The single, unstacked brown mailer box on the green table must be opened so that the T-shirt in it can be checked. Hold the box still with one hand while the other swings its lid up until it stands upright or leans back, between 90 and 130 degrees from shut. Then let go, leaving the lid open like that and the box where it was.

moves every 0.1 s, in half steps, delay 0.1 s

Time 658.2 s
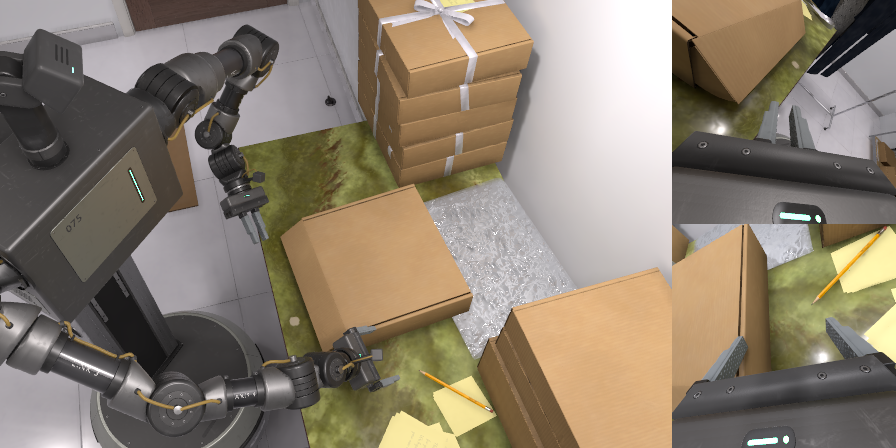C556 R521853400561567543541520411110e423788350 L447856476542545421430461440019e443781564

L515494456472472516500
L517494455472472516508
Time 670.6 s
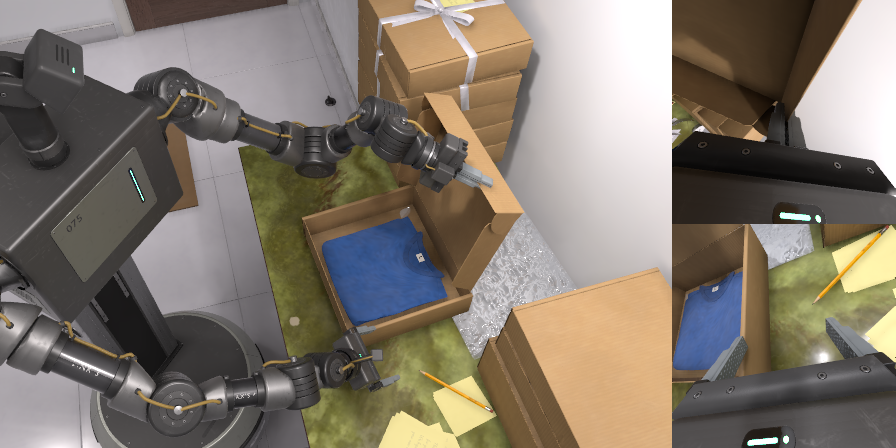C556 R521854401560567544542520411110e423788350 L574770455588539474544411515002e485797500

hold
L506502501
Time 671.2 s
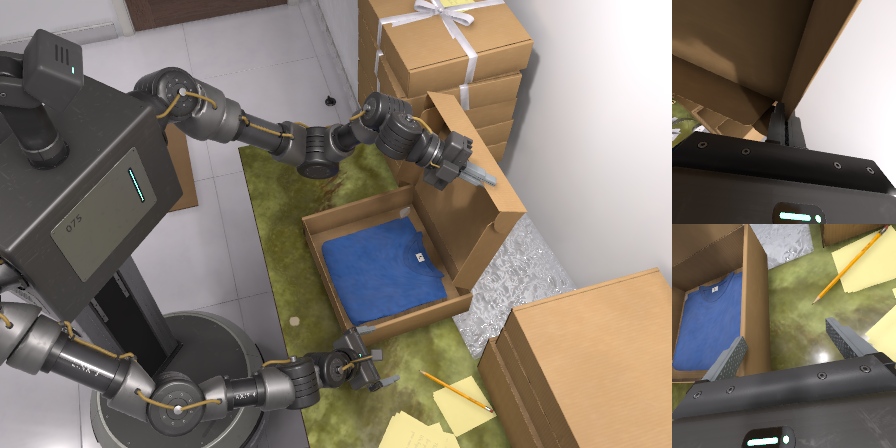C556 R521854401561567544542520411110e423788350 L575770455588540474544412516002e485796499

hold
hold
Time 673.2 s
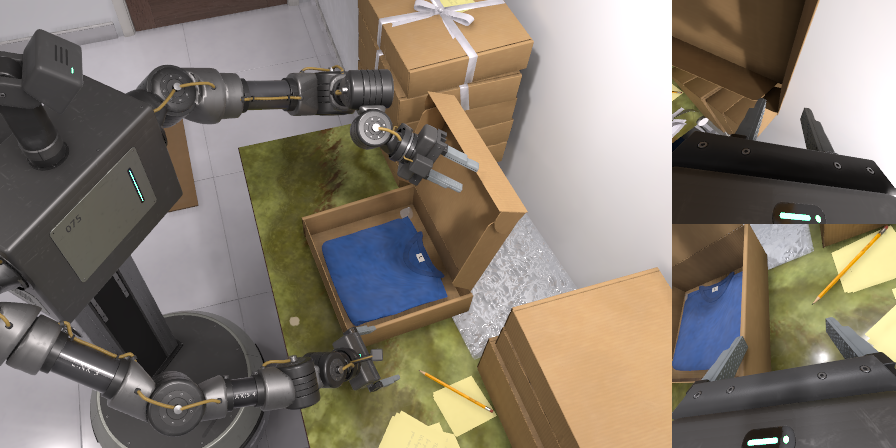C556 R521854401561567543542520411110e423788351 L562763454589539475544411516050e494771521

L504504501
hold
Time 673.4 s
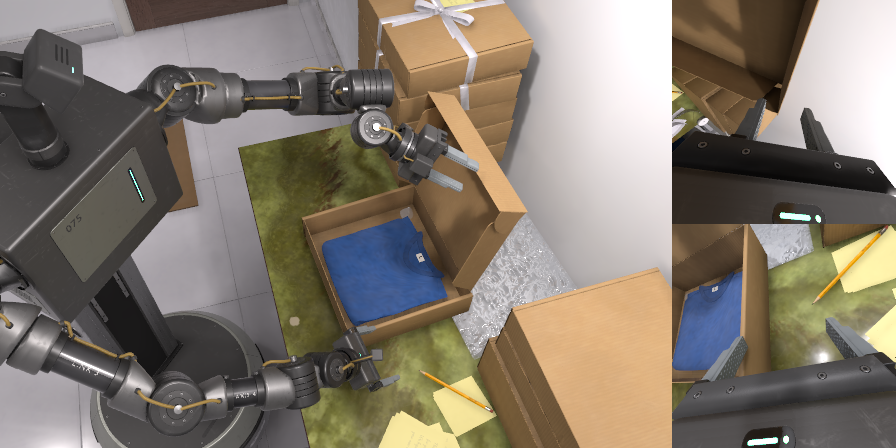C556 R521854401560567543542520411110e423788351 L562763454588539475544411516050e494771522

R500518492 L497502497500502502506e503476515
R500502490 L484504498501504506500e507438539
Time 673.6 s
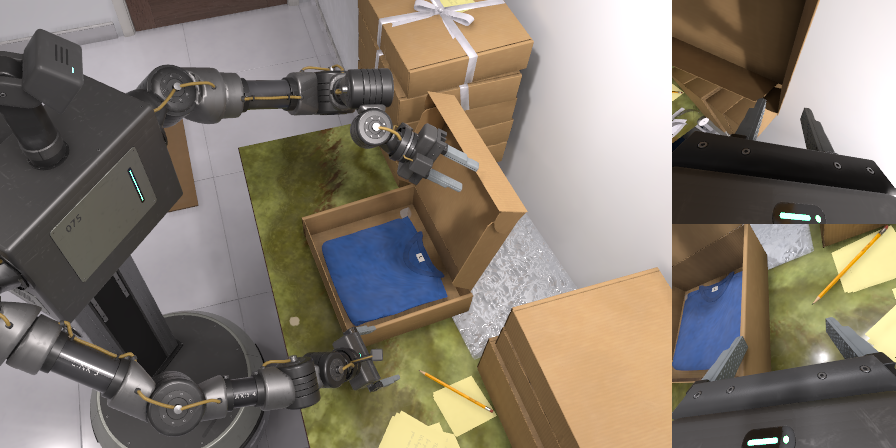C556 R521853401560567543542520411110e423788350 L561763454588539474544412516051e494770522

R496476483 L465502500502506511519e510396554
R486448474 L444502503501508515500e504374561
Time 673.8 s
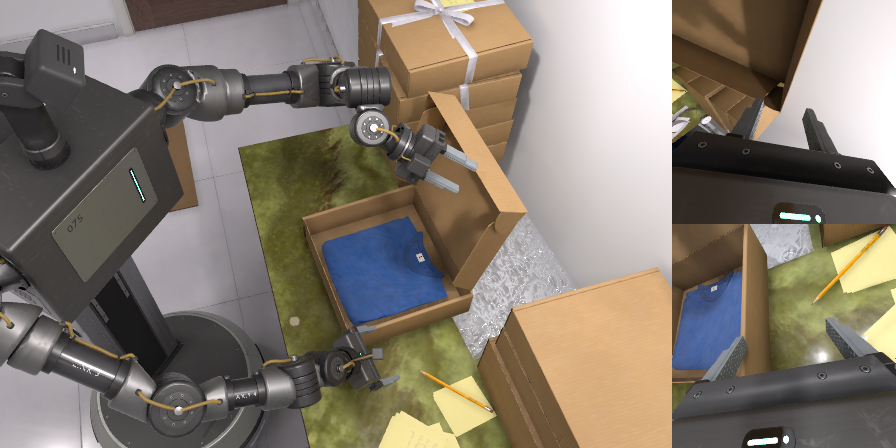C556 R521852400560569541541518411110e423788348 L559764454587542473547413515070e495761527

R471426466 L427500503500510518514e496372552
R454426458 L419502503501510521500e494384544
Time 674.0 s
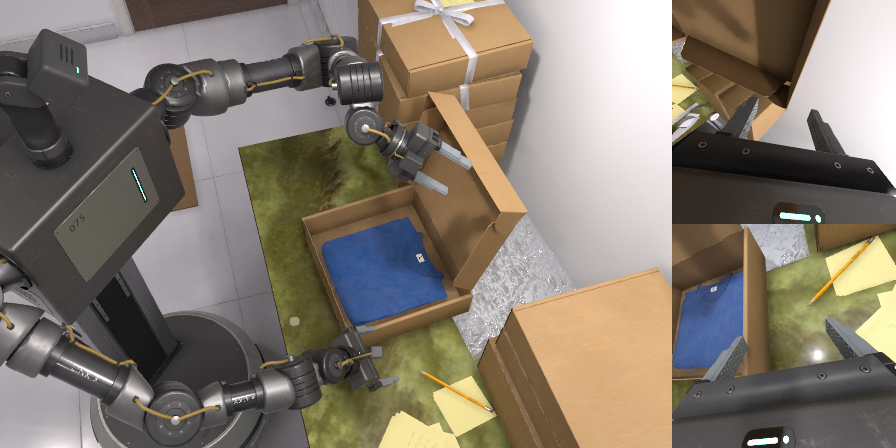C556 R519846397560569540541516410110e421786342 L553764454584546470551415513083e495749532

R443432453 L417502505501512521514e487400536
R440438451 L419504505501512521500e487412528
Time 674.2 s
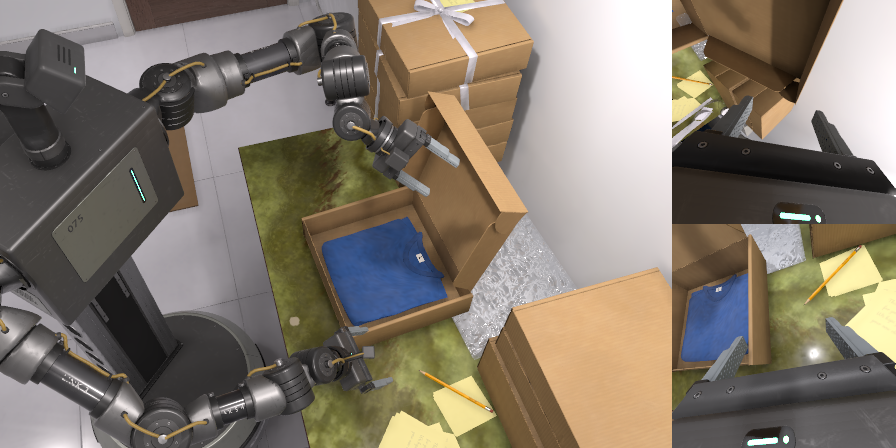C556 R513839392561569539541515410110e417785333 L544763455579551468557419511097e494738536

R441446453 L427506505501510521509e485432521
R450452459 L438502502502508517500e488446516
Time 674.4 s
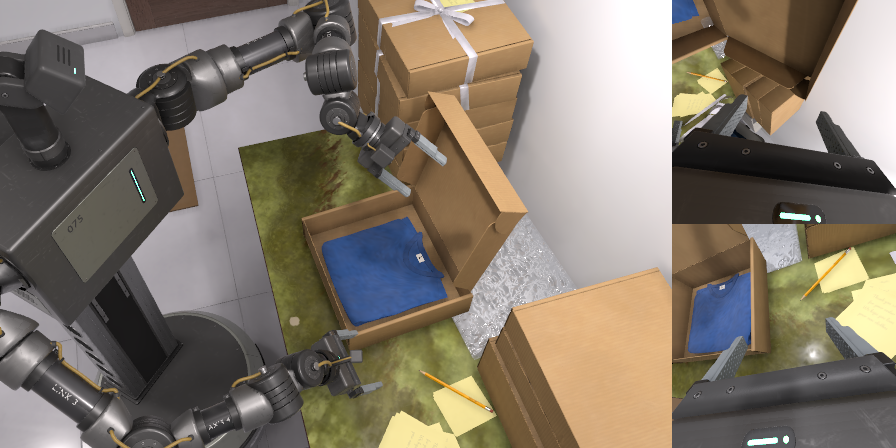C556 R508833388561569539541515410110e413784326 L537764455575556465563423509106e493731538

R460466470 L451502500501508513504e489464512
R472474479 L463500499500506510500e492478508
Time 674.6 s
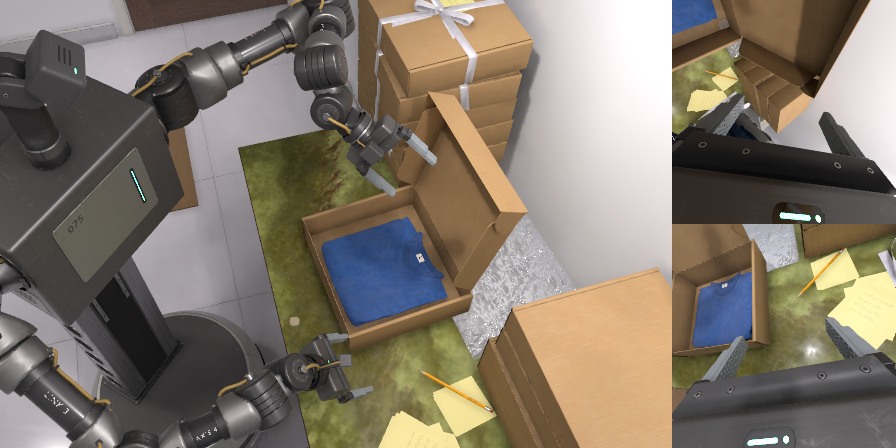C556 R503829384561569539541515410110e410784321 L532764455572560464566425507110e492728539

R481484485 L477502501501504506500e495484505
L489502502501502504500e497492503
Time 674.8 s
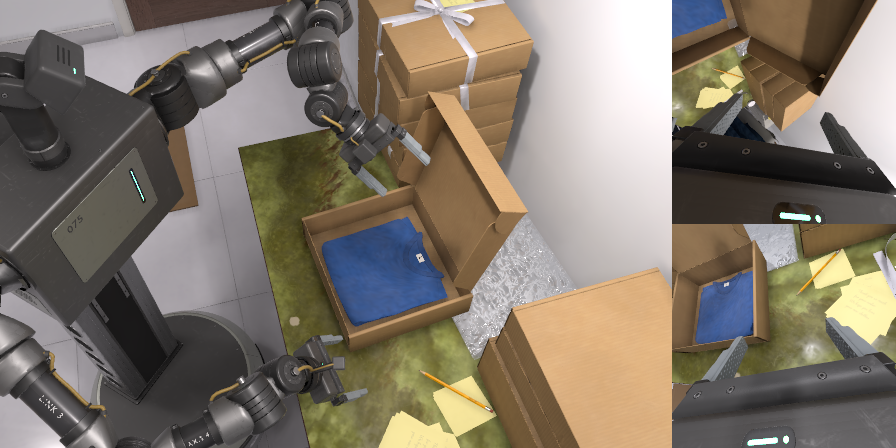C556 R501828383561569539541515410110e409783319 L529764456570561463568427507110e491726540

Le500498500
R500500500
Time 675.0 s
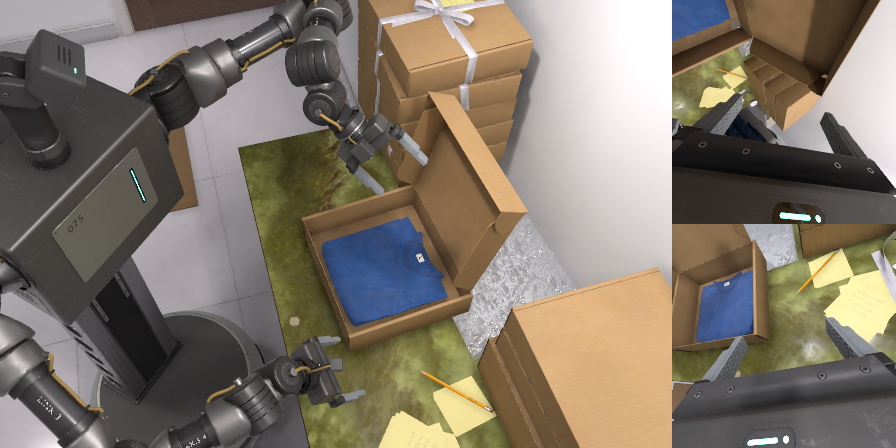C556 R501827382560569539541515410110e409783318 L529764456569562463569427506110e491726540

hold
hold
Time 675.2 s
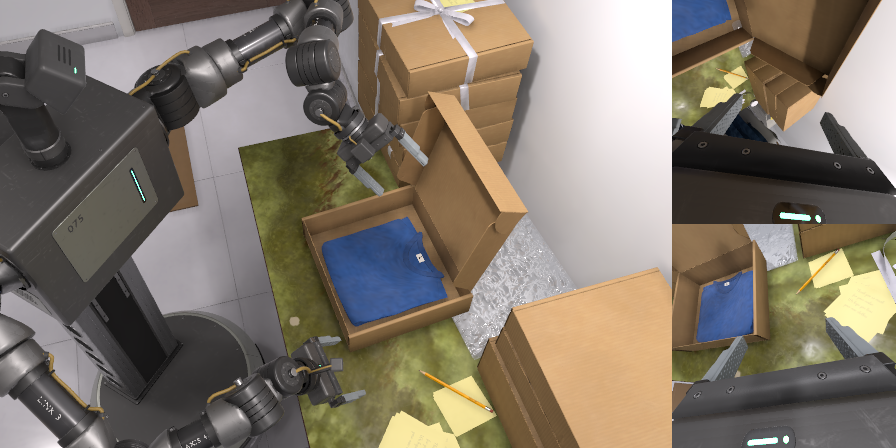C556 R501827382560569539541515410110e409783318 L529764456569562463569428506110e491726540

hold
hold
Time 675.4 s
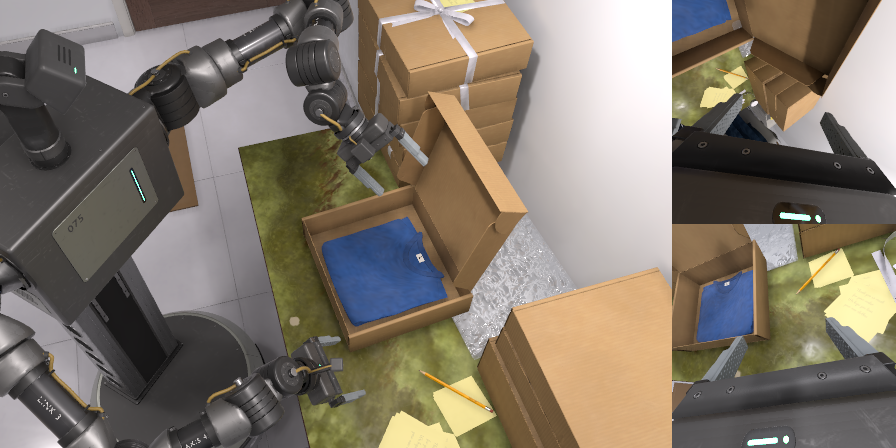C556 R501827382560569539541515410110e409783318 L529764456569562463569428506110e491726540

hold
hold
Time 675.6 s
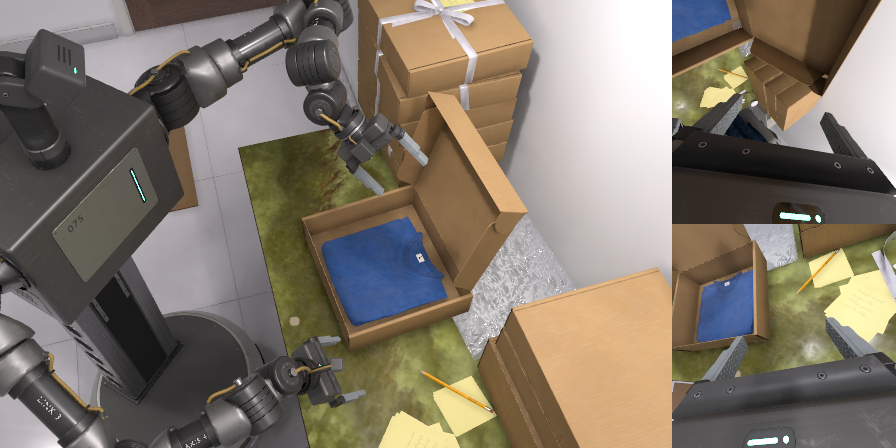C556 R501827382560569539541515410110e409783318 L529764456569562463569428506110e491726540

hold
hold
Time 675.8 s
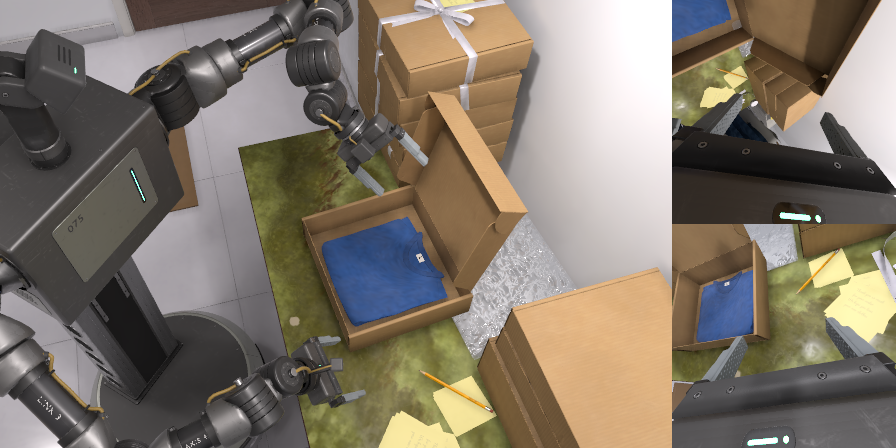C556 R501827382560569539541515410110e409783318 L529764456569562463569428506110e491726540

done
